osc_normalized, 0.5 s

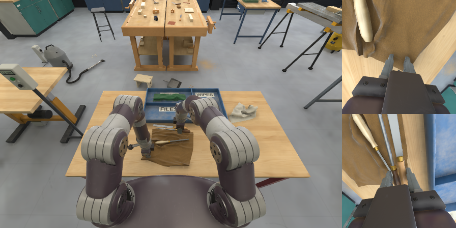R 500 -61 893, 1 0 -100, 99 -12 1, 40. L 360 148 815, 0 0 -100, -100 0 0, 31. Base. Head 0 52. Camera 19 0 1679, 61 0 -79, 0 -100 0

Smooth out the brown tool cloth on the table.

[-0.001, 0.000, -0.003, 0.000, 0.000, 0.000, 0.29, -0.013, -0.003, -0.019, 0.000, 0.000, 0.000, 0.35, 0.000, 0.000, 0.000, 0.000, 0.000]
